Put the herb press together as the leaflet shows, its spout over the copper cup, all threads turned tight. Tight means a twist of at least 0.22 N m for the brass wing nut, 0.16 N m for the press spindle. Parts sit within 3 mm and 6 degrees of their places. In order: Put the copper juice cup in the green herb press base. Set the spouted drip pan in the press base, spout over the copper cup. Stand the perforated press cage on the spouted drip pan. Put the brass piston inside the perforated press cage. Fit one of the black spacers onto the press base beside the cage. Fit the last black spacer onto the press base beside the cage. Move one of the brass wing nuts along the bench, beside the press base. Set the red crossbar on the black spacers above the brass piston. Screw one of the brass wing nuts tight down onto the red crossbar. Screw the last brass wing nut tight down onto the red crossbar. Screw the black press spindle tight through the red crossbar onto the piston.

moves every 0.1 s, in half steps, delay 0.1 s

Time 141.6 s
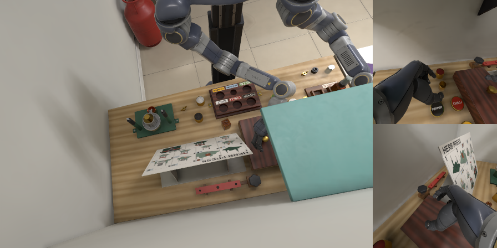C570 R553717293526579445410500457068t515506624i524588625m506588625r490540566l479539559e513700388 L608718305438577483473500596029t516484625i515423626m506456574r490460566l479461559e625691417

R498504458504500501500e521476473
R496506459504500501500
R492506458506500503500
R486506458506500503500
R482506460504500501500
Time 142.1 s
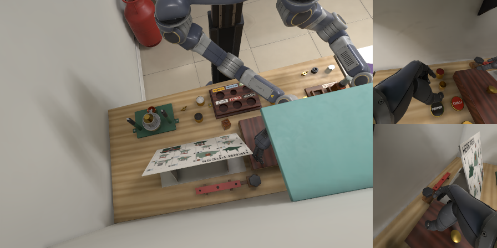C570 R552719281525582449410500457068t515506624i524588625m506588625r490540566l479539559e518694380 L608718305438577483473500596029t516484625i515423626m506456574r490460566l479461559e625691417

R477508463504498501500
R475508465506500503500
R473508465506500503500
R473508465506500503500
R473508465506500503500
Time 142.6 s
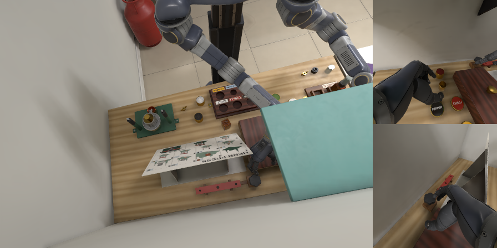C570 R546722271523585453410501456068t515506624i524588625m506588625r490540566l479539559e517692374 L608718305438577483473500596029t516484625i515423626m506456574r490460566l479461559e625691417

R474510466506500503500
R473514468507500504500
R474516469507500504500
R477524474506500503500
R483530480
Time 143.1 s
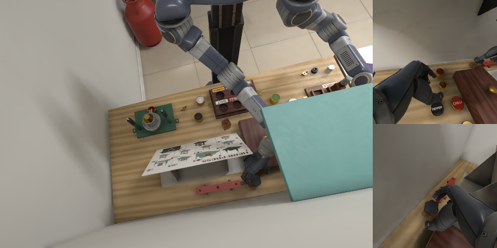C570 R539727261520589460410501457068t515506624i524588625m506588625r490540566l479539559e516688363 L608718305438577483473500596029t516484625i515423626m506456574r490460566l479461559e625691417

R491526489501500501500
R496518499
R499510501
R499506501
hold
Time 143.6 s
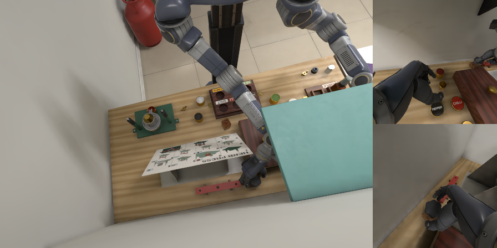C570 R538732259519590460410500457068t515506624i524588625m506588625r490540566l479539559e515688361 L608718305438577483473500596029t516484625i515423626m506456574r490460566l479461559e625691417

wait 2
Rt500506500i500495500m500495500
hold
Rt500505500i500495500m500495500
Rt500505500i500495500m500495500
Ri500495500m500495500
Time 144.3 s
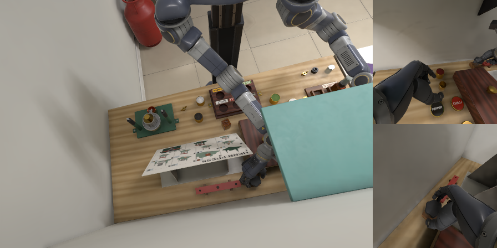C570 R538732259519590460410500457056t515511624i524582625m506583625r490540566l479539559e515688361 L608718305438577483473500596029t516484625i515423626m506456574r490460566l479461559e625691417

Rt500504500i500495500m500495500
Rt500504500i500495500m500495500
Rt500504500i500495500m500495500
Rt500499500i500495500m500501500
Rt500503500i500499500m500499500
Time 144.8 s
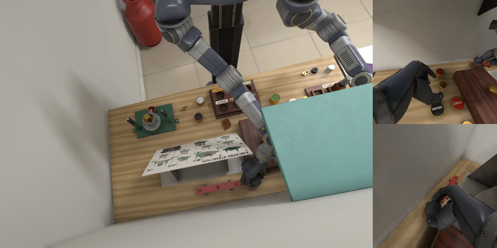C570 R538732259519590460410500457045t515515624i524575625m506576625r490540566l479539559e515688361 L608718305438577483473500596029t516484625i515423626m506456574r490460566l479461559e625691417

Rt501512498i499496499m500494498r500500498l500500499
Rt502521496i499492498m500490497r500500497l501500497
Rt502522496i499490498m500490497
R496498502i499489498m500489497r500500497l501501497
Rr500500497
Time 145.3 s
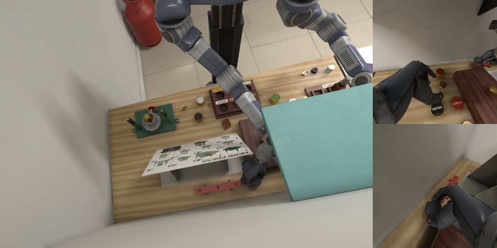C570 R538732259519590460410500457042t515518624i524574625m506576625r490540563l479539557e515688361 L608718305438577483473500596029t516484625i515423626m506456574r490460566l479461559e625691417

Rr500500497l500500498
Rt501521495r500500497l500500498
hold
Rr500501497l500501498
hold
R497496503
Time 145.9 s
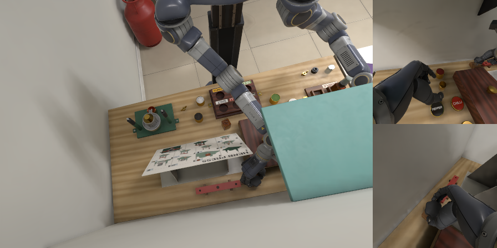C570 R538732259519590460410500457042t515518624i524574625m506576625r491541558l479541552e515688361 L608718305438577483473500596029t516484625i515423626m506456574r490460566l479461559e625691417

Rr499501499l500501499
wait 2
Rr500501499l500500499 Lt499501500i500498500m500500501
Lt499507501i501491501m499499512
R499498501 Lt500517501i504481501m499490532
Lt500522499i506480499m499462545
Lt500520497i503484497m501441535
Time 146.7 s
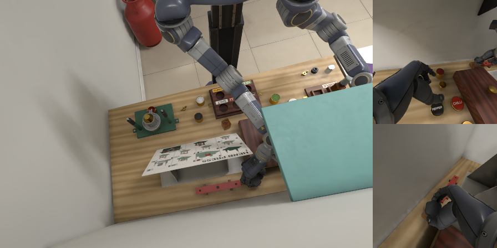C570 R538732259519590460410500457042t515518624i524574625m506576625r490542556l478542551e515688361 L608718305438577483473500596051t515496626i518407627m505452599r490460566l479461559e625691417

Li504490497m501457517
Lm501477502
Li503498500m501490500
Lm500493499
hold
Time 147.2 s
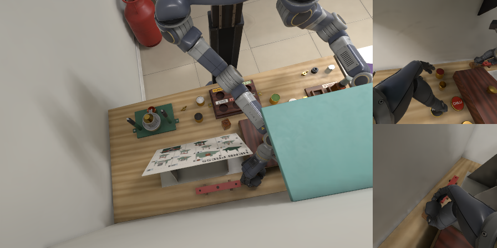C570 R538732259519590460410500457042t515518624i524574625m506576625r490542556l478542551e515688361 L608718305438577483473500596096t515512623i524394624m506396626r490460566l479461559e625691417

R497490503 Lt500489502i500510502m500506500
R497466503 Lt500482502i500512501m500512500
R502448507497500497500e516492512 Li500512500m500512500
R513450522488500495500 Lt500489500i500509499m500512500
R521460537483500492500 Lt500489500i500511500m500512500
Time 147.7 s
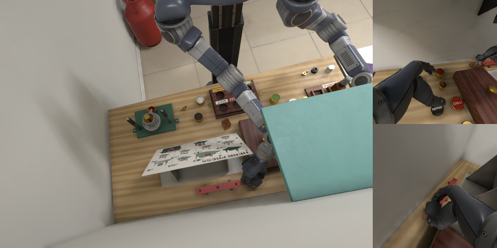C570 R539725260521589459410501457042t515518624i524574625m506576625r490542556l478542551e517688365 L608718305438577483473500596072t515495625i524408625m506406625r490460566l479461559e625691417

R527468545481500491500 Lt500494500i500512500m500512500
R531474546485500492500 Lt500496500i500505500m500510500
R531476546487500494500 Lt500497500i500505500m500505500
R529476545487500494500 Lm500503500
R524480551488500495500 Lt500497500
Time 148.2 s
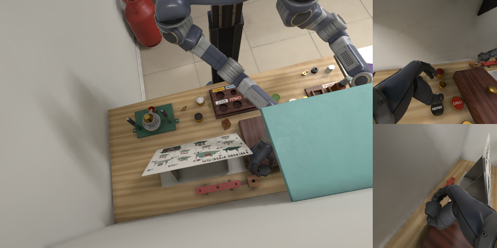C570 R548717271527580446410500456042t515518624i524574625m506576625r490542556l478542551e516694377 L608718305438577483473500596050t515486625i524421625m506422625r490460566l479461559e625691417

R517482556490500496500 Li500502500m500503500
R516482557491500495500 Lt500500499i500501500m500501500
R513482557491500495500 L488498495t500499500
R510484557493500496500 L463500475501502501500m500499500
R503486556494500497500 L438502458e512498454
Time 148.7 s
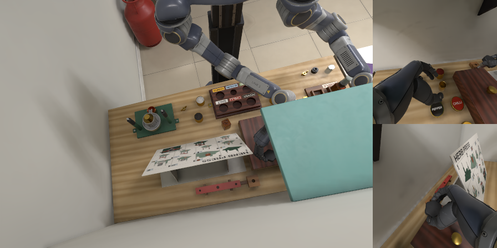C570 R553712286530573439410500456042t515518624i524574625m506576625r490542556l478542551e513700387 L606718304438577483473500596045t515484624i524423625m506424625r490460566l479461559e626691414

R493486556e485514538 L428504449501502501500e512498444
R486488557499500499500 L423504445501504501500e508500434
R482488559 L422502443e503500430
R481488558499500499500 L420502445500502500500
R476484551499496499500 L422504446501504501500
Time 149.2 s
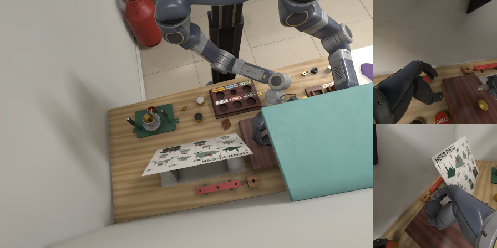C570 R551708302531571437410501456042t515518624i524574625m506576625r490542556l478542551e506705397 L586719289436576487477498597045t515483625i524423625m506423625r490460566l479461559e627691396

R464474537499490501500 L422504446501504501500
R443456516500480500500 L423502445500504500500e487492421
R423440499500470500500 L422502443500502500500e483488420
R413434489500466500500 L420504445501502501500e474490421
R412436488500466500500 L421506448501504501500e469490424
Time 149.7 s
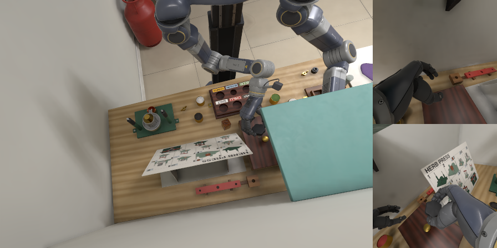C570 R539699308541571442418500443042t515518624i524574625m506576625r490542556l478542551e496710398 L566721274435576490480496598045t515483625i524423625m506423625r490460566l479461559e624689378

R414442491500466500500 L424512453503502503500e462492428
R416448489500466500500 L427520459504500504500e458496439
R417458490500466500500 L436528470504500504500e460500451
R422468492497468500500 L449528482503500503500
R434480492497474500500 L465518491502500504500
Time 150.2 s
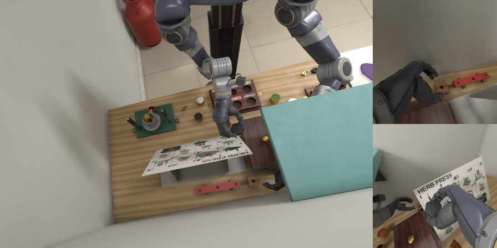C570 R514684304559571461443501418042t515518624i524574625m506576625r490542556l478542551e493712391 L545726261433574495483491598045t515483625i524423625m506423625r490460566l479461559e613688358

R450488496499478501500 L480510495
R466494499500484500500 L490506499501500501500
R477496501500490500500 L496502502
R489498501
L499498501
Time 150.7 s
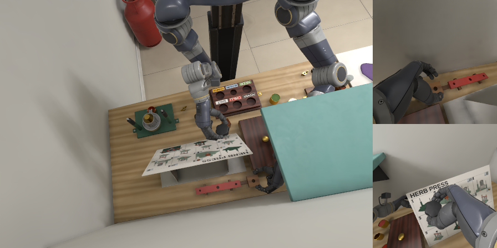C570 R503682303564571470457501410042t515518624i524574625m506576625r490542556l478542551e495711384 L540729260431573496483489598045t515483625i524423625m506423625r490460566l479461559e610688357

hold
hold
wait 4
R500500503
hold
hold
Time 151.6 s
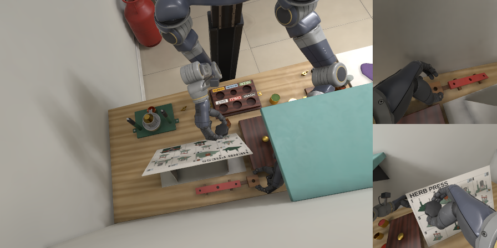C570 R503682303564571470457500410042t515518624i524574625m506576625r490542556l478542551e494711384 L540729260431573496483489598045t515483625i524423625m506423625r490460566l479461559e610688356

L480508498t500498500i500502500m500502500
L463518494503500500500t500496500
L456520493t501490498i500504499m500504499r500500498l500499499
L457520491503500500500t500497500i500502500m500501500r501500500l500499500
L456520493504500498500t500502500m500501500r500500501l500500501
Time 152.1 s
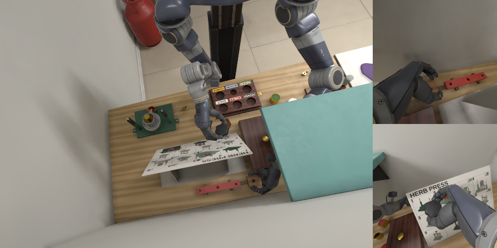C570 R503682303564571470457500410042t515518624i524574625m506576625r490542556l478542551e494711384 L533733258431573498484488598035t515477624i524426625m506426625r490460565l478461559e604689352

L456516493501500496500r500500501e469490472
L456516493500500494500e469488472
L456516495500500494500
L456518495497500495500
L459518495495500493500
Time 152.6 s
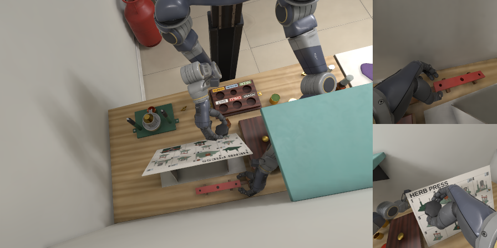C570 R503682303564571470457500410042t515518624i524574625m506576625r490542556l478542551e494711384 L521738255434575499483487598039t515480624i524426625m506426625r490460566l478461560e595687345

L470518500494500495500
L485514502
L493510502497498497500
L496504502
hold
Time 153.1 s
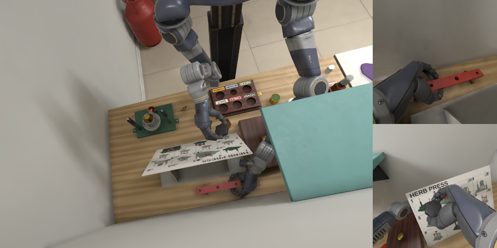C570 R503682303564571470457500410042t515518624i524574625m506576625r490542556l478542551e494711384 L515743255437578496482491598039t515480624i524426625m506426625r490460566l478461560e591688344

L500500503
Ll501500500
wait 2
Lt500495500i500505500m500504500
hold
Lt500495500i500505500m500504500
Lt500496500i500505500m500504500
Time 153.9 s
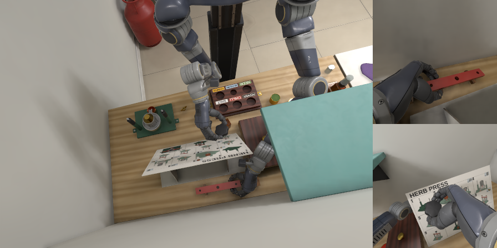C570 R503682303564571470457500410042t515518624i524574625m506576625r490542556l478542551e494711384 L515743255437578496482491598031t515476624i524431625m506430625r490460566l479461560e591688344

Lt500496500i500506500m500504500
Lt500499500i500501500m501500500
Lt501488497i499506498m500504498r500500498l500500499
Lt502476492i498511496m500510496r500500497l500500497
Lt503469489i498515495m499513495r500500497
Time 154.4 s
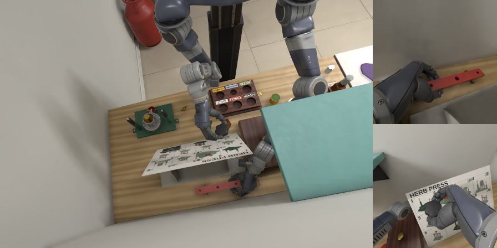C570 R503682303564571470457500410042t515518624i524574625m506576625r490542556l478542551e494711384 L515743255437578496482491598025t515474624i524434625m506433624r490460565l479461558e591688344

L500500500499500501500r500500497l500500497
Lt503469488i498516495m499513495r500500497
Ri499489498m500490498r500501500 Lr500500497l501499498
Lr500500497l501499498
R499498501
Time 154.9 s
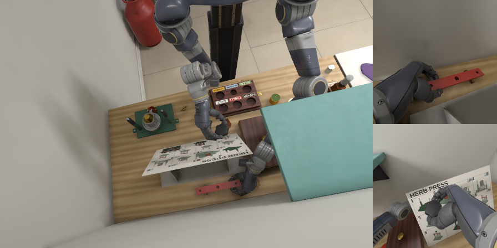C570 R503682303564571470457500410042t515518624i524574625m506576625r490543556l478542551e494711384 L515743255437577496483491598024t515473624i524434625m505433624r490460560l479460554e591688344

Lr500499497l500500498
L504494501500500500500
L510482501503500503500
L520474502504500504500m500513495r499499498l500499499
L527474506504500504500
L529478507503500505500e524492506
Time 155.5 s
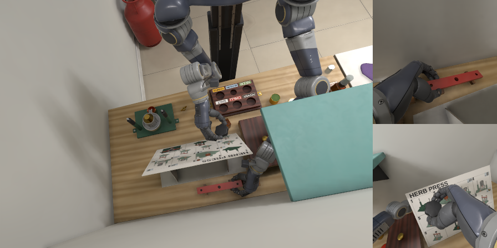C570 R503682303564571470457501410042t515518624i524574625m506576625r490543556l478542551e494711384 L517741255436577498483489598024t515473624i524434625m506433625r490459557l479460552e593687345

L520482507r500498499l500499499
L512490505500500503500
L506494503
L503494503501500501500
hold
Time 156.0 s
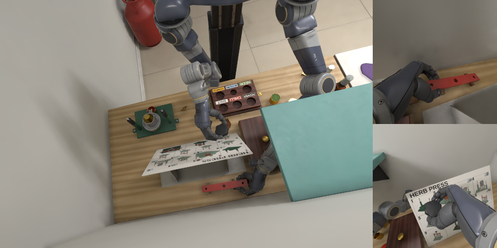C570 R503682303564571470457500410042t515518624i524574625m506576625r490543556l478542551e494711385 L522738255434575499483487598024t515473624i524434625m506433624r490457556l478458551e597687346

hold
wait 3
L497494503
hold
hold
hold
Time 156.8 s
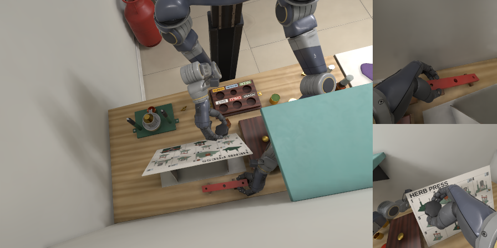C570 R503682303564571470457500410042t515518624i524574625m506576625r490543556l478542551e494711385 L522737256434575499483486598024t515473624i524434625m506433624r490457556l478458551e597686346

L519496506499500501500
L537496509
L546496512497500500500
L546496512
L544496510497500500500e527502518
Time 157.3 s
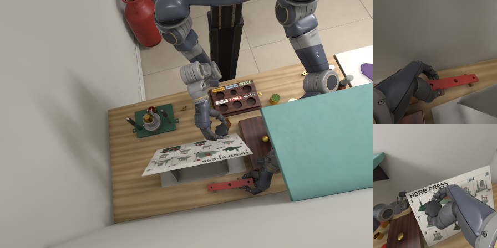C570 R503682303564571470457500410042t515518624i524574625m506576625r490543556l478542551e494711385 L531737257434575498483488598024t515473624i524434625m506433624r490457556l478458551e603688351

L543496509e527500518
L543496509497500500500e522502520
L539498511497500500500e520504520
L530500508
L519502506
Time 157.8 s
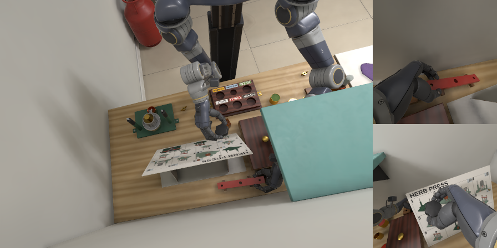C570 R503682303564571470457500410042t515518624i524574625m506576625r490543556l478542551e494711384 L542738259434575496483490598024t514473624i524434625m506433624r490457556l478458551e609689356

L510500504
L504498504
hold
Rt503521496m499489498
hold
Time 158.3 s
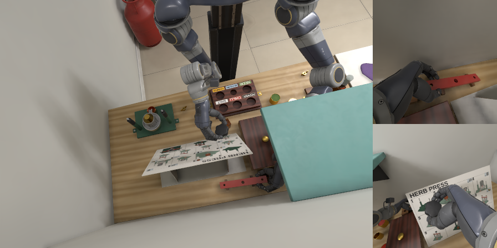C570 R503682303564571470457500410042t515518624i524574625m506576625r490543556l478542551e494711384 L544738259434575496483490598024t514473624i524434625m506433625r490457556l478458551e609690357

hold
L499502501500502492500t505470489
L499506501502502480500
L497508503503502476500
L496508502502502477500
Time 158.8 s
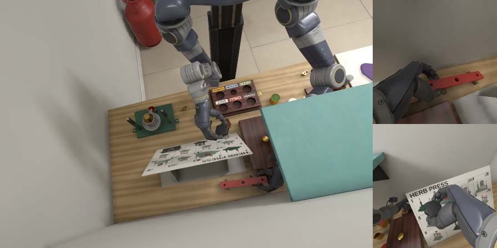C570 R503682303564571470457500410042t516518624i524574625m505575626r490543556l478542551e494711384 L544740259443582498483491598024t515473624i524434625m506433625r490457556l478458551e608688354

L496508502502502480500
Rt501522495 L496506502502502483500
L497504503501500490500
L497502503501500493500
hold
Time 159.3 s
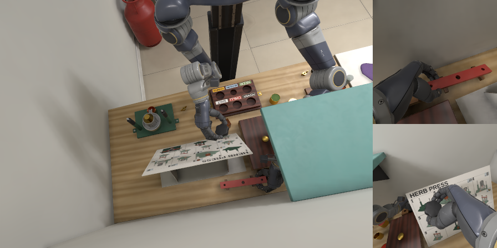C570 R503682303564571470457500410042t516518624i524574625m505575626r490543556l478542551e494711384 L544742259454589499483492598024t514473624i524434625m506433625r490457556l478458551e607686351

hold
hold
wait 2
L497500503t503484496i499508498m500507498
L497498503t499500500i500501500m500501500
Rt500522495m501490497 L497496503t500501500i500498500m500499500
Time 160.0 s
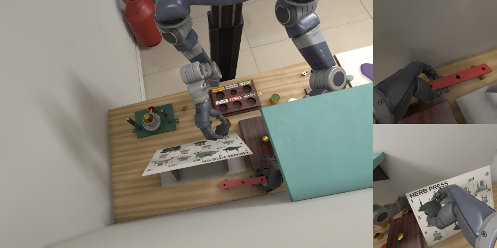C570 R503682303564571470457500410042t516518624i524574625m505575626r490543556l478542551e494711384 L544742259455589499483492598026t514474624i524434625m506432625r490457556l478458551e606686351

L496494502t500502500i500497500m500497500
L482486500500502500500t501503500i500496500m500496500
L466480499499502501500t501508500i500493500m500492500r500501502l500501501e489488482
L456488498499502504500t501508500i500493500m500494500r500504504l501503503
L452500497497502506500t500505500m500497500r500501505l501502505
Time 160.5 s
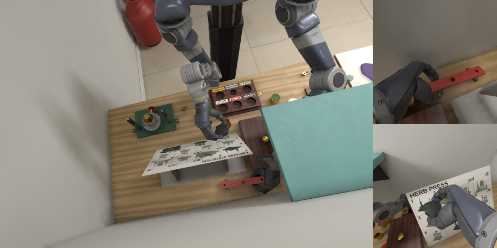C570 R503682303564571470457500410042t514518624i524574625m507576626r490543556l478542551e494711384 L537740259453589500484492598042t515482625i524426625m506424625r490459558l478460552e604684348

L453508496497502506500r500501503
L460510497499502504500r500499504l500500502
Rt503521496m499489497 L469510499499502504500r500500504l500500503
L479508500t500499500
L489504501r500500502
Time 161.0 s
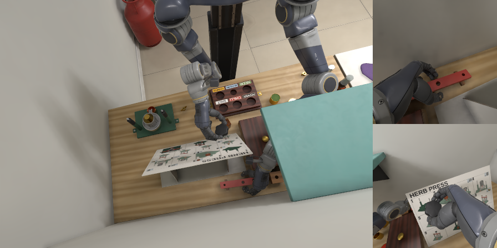C570 R503682303564571470457500410042t515518624i524574625m506576626r490543556l478542551e494711384 L527743257450587500487493599044t515483625i524424625m506424625r490459564l479461558e598686346

L493500502l500500502
Lr500501501
Lr500501501
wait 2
L500500500t500495500i500505500m500505500
L501502499
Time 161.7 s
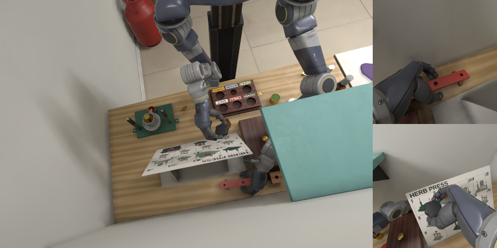C570 R503682303564571470457500410042t515518624i524574625m506575626r490543556l478542551e494711384 L527743257450587499487493599041t515482625i524425625m506425626r490460566l478461560e597686346

Lt500495500i500505500m500505500
L501498501t500495500i500505500m500505500
Lt500495500i500505500m500505500
Lt500495500i500505500m500505500
Lt500500499i500506500m500501500
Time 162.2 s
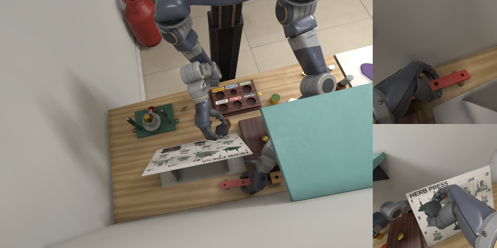C570 R503682303564571470457500410042t515518624i524574625m506575626r490543556l478542551e494711384 L527743257450587499487493599027t515475625i524433626m506432626r490460566l478461560e597686346

Lt500493498i499503499m500504498
Lt502480494i498508497m500509496r500500498l501500498
Lt503469490i498512496m499513495r500500497
Lt503468488i498514495m499514494r500500497l501500497
Lr500500497
Lt504470489i498515495r500500497l501500498
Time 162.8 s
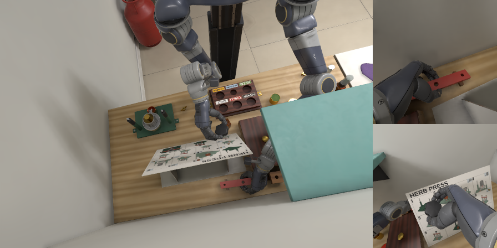C570 R503682303564571470457500410042t515518624i524574625m506575626r490543556l478542551e494711384 L527743257450587499487493599024t515473624i523434625m506434625r490460562l479461557e597686346

Lm500515494r500500497l501500498
L500498500r500500497l500500498
hold
L501498501r500499497l500500498
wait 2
L507480501504500501500r499499499l500499499e508484491
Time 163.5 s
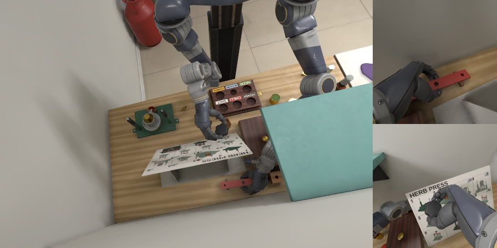C570 R503682303564571470457500410042t515518624i524574625m506575626r490543556l478542551e494711384 L527743257450586499487493599024t515473624i523434625m507434625r491459557l479461553e597686346

L519466503510500501500
L537464506507498495500
L555470514504498490500t503470489r500498499l500499499
L566476516502498489500
L567480515501498487500e536486514
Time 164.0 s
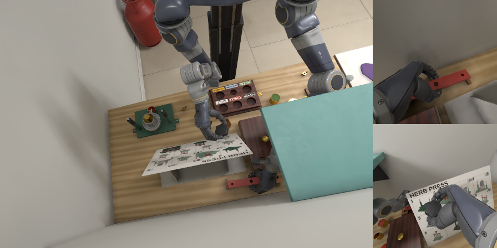C570 R503682303564571470457500410042t515518624i524574625m506575626r490543556l478542551e494711384 L539737259455589504484488598024t514473624i523434625m507433625r490457556l478459551e605682347

L566484513501498484500e535482512
L565484515502498483500e532484512
L562484515502498486500e529486513
L557486514501498484500e528486511
L555488514501500484500e522488509
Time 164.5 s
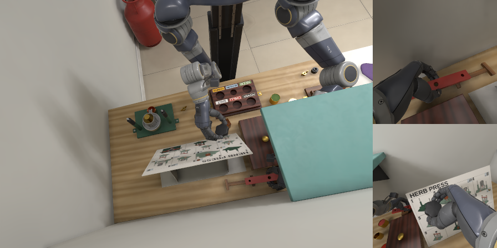C570 R503682303564571470457500410042t515518624i524574625m506575626r490543556l478542551e494711384 L558734262468595503480490598024t514473624i523434625m507433625r490457556l478459551e614678352

L549492511502500486500e517488508
L536494508502500489500e510488501
L520496507502500491500e504492498
L509496505500500494500e501494496
L503496503
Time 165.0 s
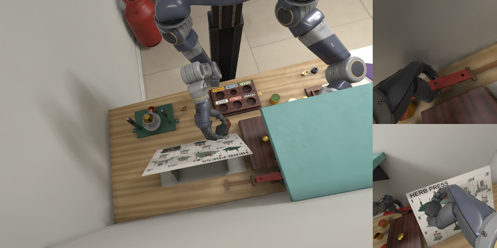C570 R504682303564571470457500410042t515518624i524574625m506575626r490543556l478542551e494711384 L567734264478597505479490597024t514473624i523434625m507433625r490457556l478459551e618676353

hold
L500494503
Lt505470489l500499500
hold
hold
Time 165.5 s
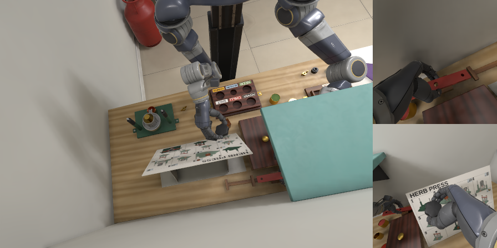C570 R504682303564571470457500410042t515518624i524574625m506575626r490543556l478542551e494711384 L567734264478597505479490597024t515473624i523434625m507434625r490457556l478458551e618676353

hold
hold
L497496503
L496496504
hold
hold
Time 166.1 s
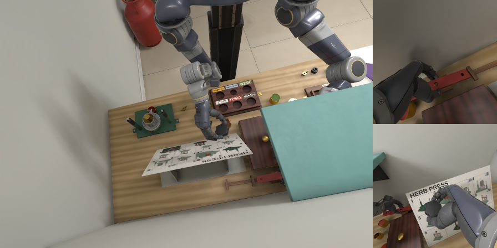C570 R503682303564571470457500410042t515518624i524574625m506575626r490543556l478542551e494711384 L567734264478597505479490597024t515473624i523434625m507434625r490457556l478458551e618676353

hold
L492504500501500499500
L483514498
L474510496499502499500
L469500496
L463496496
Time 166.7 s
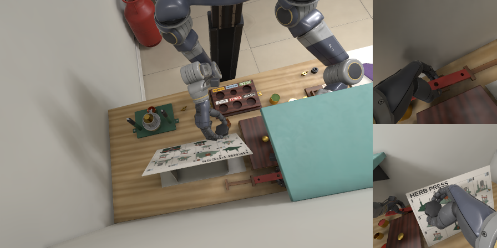C570 R504682303564571470457500410042t515518624i524574625m506575626r490543556l478542551e494711384 L563737263479598505480491598024t515473624i523434625m507434625r490457556l478458551e614678351

L461496495
L463494494
L464494495e476492476
L463494496e476490476
L463494496
